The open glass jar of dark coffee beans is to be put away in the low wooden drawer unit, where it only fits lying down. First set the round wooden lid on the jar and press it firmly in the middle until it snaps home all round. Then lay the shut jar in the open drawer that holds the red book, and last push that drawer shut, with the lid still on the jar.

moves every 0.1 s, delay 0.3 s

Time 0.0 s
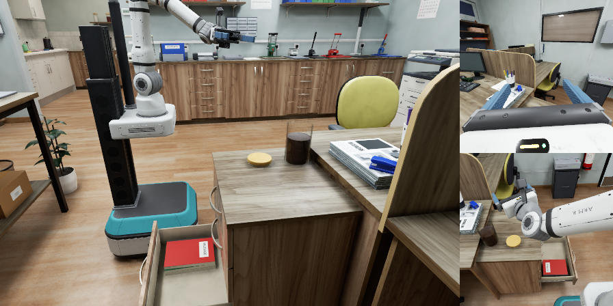C525 R511505514557507418419489442110e399455586

hold
R500504499505504496500
R499510496512509490500
R500517494520515484500
R499521493524519480500
R499523494526521477500
R499524494527522477500
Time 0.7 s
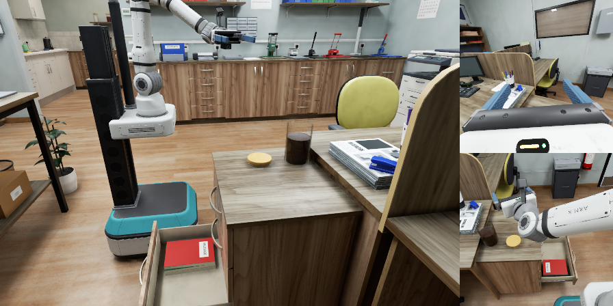C525 R511507513551511415414503449110e401456586

R499524494526523477500
R500524495525524477500
R500524496524524476500
R500524496523525476500
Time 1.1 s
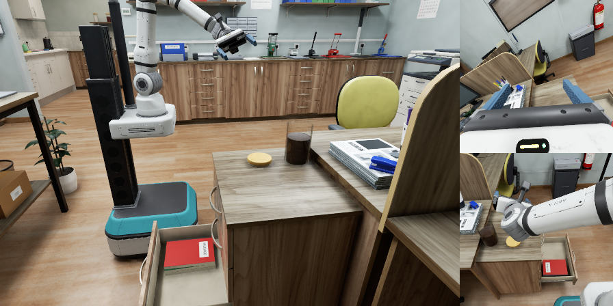C525 R510516510532531410412544484110e409456584

R500523496522526477500
R501524496521527477500
R501523497520528477500
R500522497519530478500
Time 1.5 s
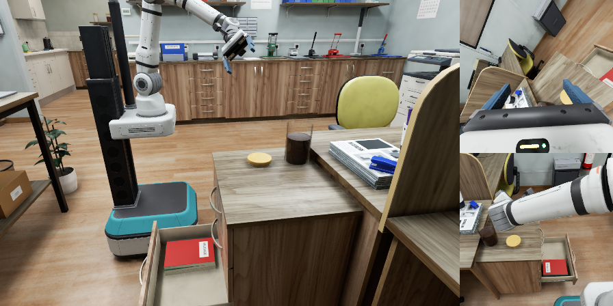C525 R510526508515552416434568531110e417458581

R501522498519530479500
R502523498518531479500
R502522498517531479500
R502521498516532480500
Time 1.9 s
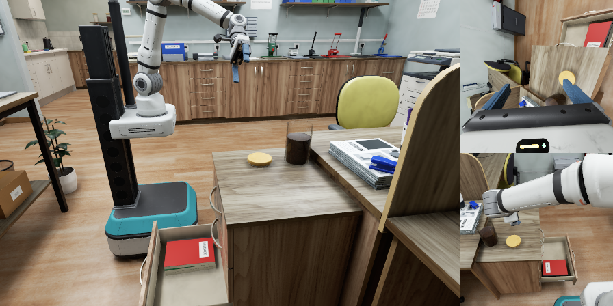C525 R511536507504571430477569569110e425460577

R502521498516533481500
R503520499516534482500
R504521499516534483500
R504520499515534483500
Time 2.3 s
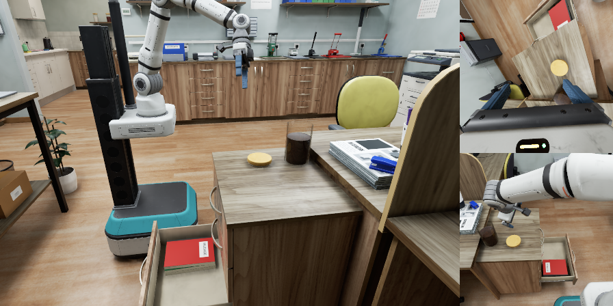C525 R512544506500586448529549582110e430462573

R504520498515535484500
R504519498515535485500
R504520498515536486500
R505519498515536486500
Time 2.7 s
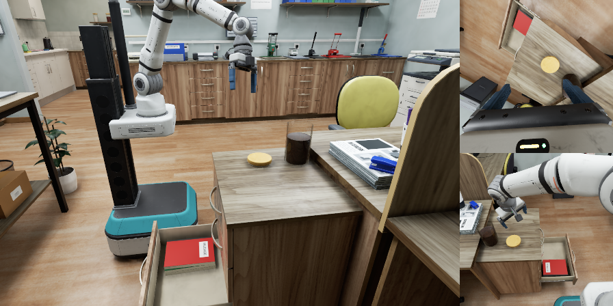C525 R513553505502595468574520564110e434465567

R505518498515536487500
R505518497516536488500
R505518498516536488500
R505518497516536489500
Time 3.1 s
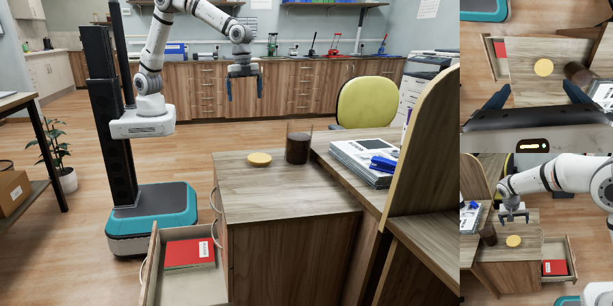C525 R515561505510599487598493520110e436468561

R506518497516536489500
R506518497517536490500
R506517496518537490500
R506517496518536491500
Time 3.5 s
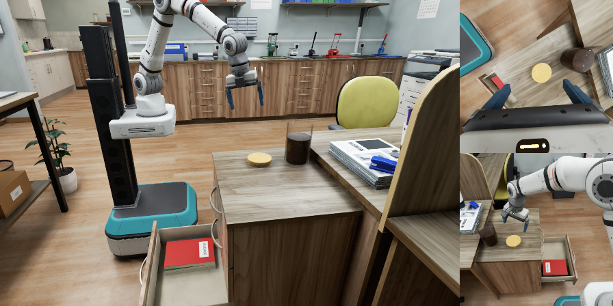C525 R517568503523597501592479467110e437470556

R506517496518536491500
R506517495518536491500
R507524491516533492500
R510535485513527493500
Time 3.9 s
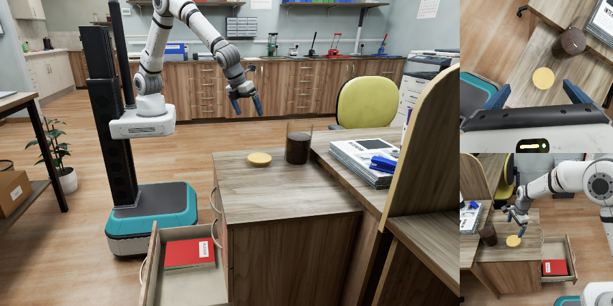C525 R519575502538592509560483422110e437472550

R512545480509518495500
R513548478505509497500
R511542480502503499500
R508534483
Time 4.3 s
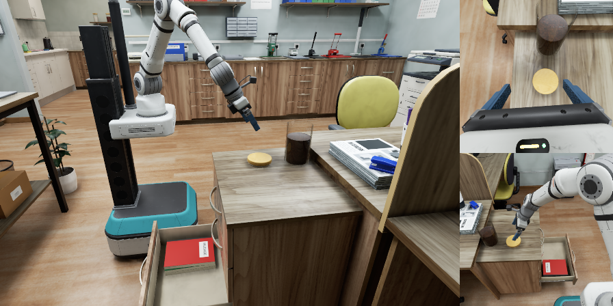C525 R523587497552585508520498402110e440476544

R505521489
hold
hold
hold
